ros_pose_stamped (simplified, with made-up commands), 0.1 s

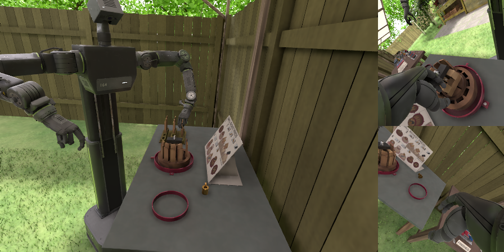R 433 -329 370, 0 1 -100, 76 65 1, 50, tips 13 8 105, 20 70 105, 5 71 105, -8 33 55, -17 32 50. L 282 356 207, 1 -2 -100, -30 95 -2, 21, tips 12 -23 104, 20 -56 105, 5 -56 105, -8 -34 56, -18 -33 50. Base. Camera 1120 -489 715, -62 68 -39, 72 69 5
right_pose: {position: {x: 0.4332, y: -0.3295, z: 0.3696}, orientation: {x: 0.420, y: 0.908, z: 0.003, w: 0.001}}
right_gripper: {position: 0.0498}
right_thumb: {thumb_x: 0.0125, thumb_y: 0.0081, thumb_z: 0.1047}
right_index: {index_x: 0.0199, index_y: 0.0704, index_z: 0.1052}
right_middle: {middle_x: 0.0050, middle_y: 0.0706, middle_z: 0.1054}
right_ring: {ring_x: -0.0081, ring_y: 0.0335, ring_z: 0.0553}
right_little: {little_x: -0.0175, little_y: 0.0324, little_z: 0.0498}
left_pose: {position: {x: 0.2821, y: 0.3557, z: 0.2075}, orientation: {x: -0.151, y: 0.988, z: -0.009, w: 0.003}}
left_gripper: {position: 0.0208}
left_thumb: {thumb_x: 0.0121, thumb_y: -0.0226, thumb_z: 0.1044}
left_index: {index_x: 0.0199, index_y: -0.0562, index_z: 0.1054}
left_middle: {middle_x: 0.0048, middle_y: -0.0559, middle_z: 0.1054}
left_ring: {ring_x: -0.0081, ring_y: -0.0338, ring_z: 0.0557}
left_little: {little_x: -0.0179, little_y: -0.0327, little_z: 0.0499}
base: {forward: 0.0000, left: 0.0000, turn_left: 0.000}

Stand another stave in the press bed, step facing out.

right_pose: {position: {x: 0.4332, y: -0.3294, z: 0.3697}, orientation: {x: 0.420, y: 0.908, z: 0.003, w: 0.001}}
right_gripper: {position: 0.0496}
right_thumb: {thumb_x: 0.0125, thumb_y: 0.0083, thumb_z: 0.1047}
right_index: {index_x: 0.0199, index_y: 0.0706, index_z: 0.1052}
right_middle: {middle_x: 0.0049, middle_y: 0.0704, middle_z: 0.1054}
right_ring: {ring_x: -0.0081, ring_y: 0.0335, ring_z: 0.0555}
right_little: {little_x: -0.0181, little_y: 0.0324, little_z: 0.0492}
left_pose: {position: {x: 0.2386, y: 0.4034, z: 0.1994}, orientation: {x: 0.017, y: 1.000, z: -0.010, w: 0.001}}
left_gripper: {position: 0.0210}
left_thumb: {thumb_x: 0.0122, thumb_y: -0.0231, thumb_z: 0.1045}
left_index: {index_x: 0.0198, index_y: -0.0559, index_z: 0.1054}
left_middle: {middle_x: 0.0048, middle_y: -0.0559, middle_z: 0.1053}
left_little: {little_x: -0.0176, little_y: -0.0327, little_z: 0.0494}
base: {forward: 0.0001, left: 0.0001, turn_left: 0.000}
